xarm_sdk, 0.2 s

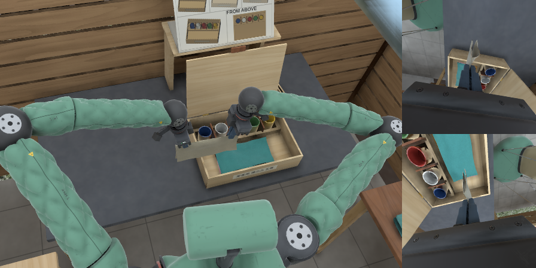R 539 -256 246, 2 21 -98, -100 8 0, 2. L 554 -74 246, -2 -21 -98, 100 -8 0, 2. Base. Camera -148 207 1450, 50 -24 -83, -34 -94 7
right.set_servo_cartesian([539.1, -255.9, 245.9, 180.0, 12.0, -94.5])
right.set_gripper_position(16)
left.set_servo_cartesian([553.8, -73.6, 245.8, -179.8, 11.9, 85.5])
left.set_gripper_position(16)
base.move(0.0, 0.0, 0.0)

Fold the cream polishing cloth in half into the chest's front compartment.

right.set_servo_cartesian([529.9, -305.1, 245.1, 179.8, 11.6, -93.5])
right.set_gripper_position(0)
left.set_servo_cartesian([541.4, -123.1, 245.2, -179.8, 12.2, 86.5])
left.set_gripper_position(0)
